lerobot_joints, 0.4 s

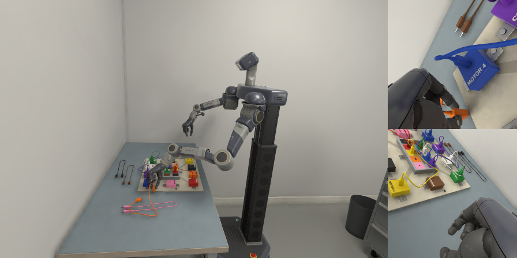R joints 100 87 -109 100 118 -48 -49, 363 -373 964, -8 12 -99, 82 57 0, 11, tips 15 28 124, 15 65 126, 6 44 74, -10 41 66, -22 39 59. L joints 30 44 -74 67 2 -65 35, 611 224 838, 1 39 -92, -100 1 0, 1, tips 13 -34 124, 16 -55 126, 6 -44 65, -10 -42 57, -22 -41 52. Torso joints 649. Base. Camera 537 1283 1485, -12 -95 -27, -99 11 5
{"right_j1.pos": 100.5, "right_j2.pos": 86.8, "right_j3.pos": -109.3, "right_j4.pos": 100.4, "right_j5.pos": 118.2, "right_j6.pos": -47.9, "right_j7.pos": -48.9, "right_grip.pos": 12, "right_thumb_x.pos": 14.9, "right_thumb_y.pos": 28.1, "right_thumb_z.pos": 124.5, "right_index_x.pos": 15.0, "right_index_y.pos": 65.2, "right_index_z.pos": 125.8, "right_middle_x.pos": 6.3, "right_middle_y.pos": 43.5, "right_middle_z.pos": 74.1, "right_ring_x.pos": -9.9, "right_ring_y.pos": 40.7, "right_ring_z.pos": 65.8, "right_little_x.pos": -21.6, "right_little_y.pos": 38.9, "right_little_z.pos": 59.2, "left_j1.pos": 30.2, "left_j2.pos": 44.2, "left_j3.pos": -73.5, "left_j4.pos": 66.7, "left_j5.pos": 2.1, "left_j6.pos": -64.9, "left_j7.pos": 35.0, "left_grip.pos": 1, "left_thumb_x.pos": 13.1, "left_thumb_y.pos": -33.8, "left_thumb_z.pos": 123.9, "left_index_x.pos": 16.4, "left_index_y.pos": -55.4, "left_index_z.pos": 125.5, "left_middle_x.pos": 6.3, "left_middle_y.pos": -44.1, "left_middle_z.pos": 65.0, "left_ring_x.pos": -10.1, "left_ring_y.pos": -42.5, "left_ring_z.pos": 57.2, "left_little_x.pos": -22.1, "left_little_y.pos": -41.5, "left_little_z.pos": 51.9, "t1.pos": 649.1, "forward.pos": 0.0, "left.pos": 0.0, "turn_left.pos": 0.0}

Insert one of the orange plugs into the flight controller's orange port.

{"right_j1.pos": 100.5, "right_j2.pos": 86.7, "right_j3.pos": -109.4, "right_j4.pos": 100.3, "right_j5.pos": 118.2, "right_j6.pos": -47.8, "right_j7.pos": -49.0, "right_grip.pos": 12, "right_thumb_x.pos": 15.0, "right_thumb_y.pos": 28.0, "right_thumb_z.pos": 124.8, "right_index_x.pos": 14.9, "right_index_y.pos": 64.9, "right_index_z.pos": 125.8, "right_middle_x.pos": 6.2, "right_middle_y.pos": 43.6, "right_middle_z.pos": 74.2, "right_ring_x.pos": -9.9, "right_ring_y.pos": 40.7, "right_ring_z.pos": 66.0, "right_little_x.pos": -20.8, "right_little_y.pos": 39.6, "right_little_z.pos": 58.6, "left_j1.pos": 30.6, "left_j2.pos": 44.8, "left_j3.pos": -74.0, "left_j4.pos": 67.5, "left_j5.pos": 2.7, "left_j6.pos": -65.6, "left_j7.pos": 35.0, "left_grip.pos": 0, "left_thumb_x.pos": 14.5, "left_thumb_y.pos": -40.0, "left_thumb_z.pos": 122.2, "left_index_x.pos": 17.4, "left_index_y.pos": -47.4, "left_index_z.pos": 122.9, "left_middle_x.pos": 6.3, "left_middle_y.pos": -44.1, "left_middle_z.pos": 65.1, "left_ring_x.pos": -10.1, "left_ring_y.pos": -42.6, "left_ring_z.pos": 57.7, "left_little_x.pos": -21.8, "left_little_y.pos": -41.5, "left_little_z.pos": 51.9, "t1.pos": 650.0, "forward.pos": 0.0, "left.pos": 0.0, "turn_left.pos": 0.0}
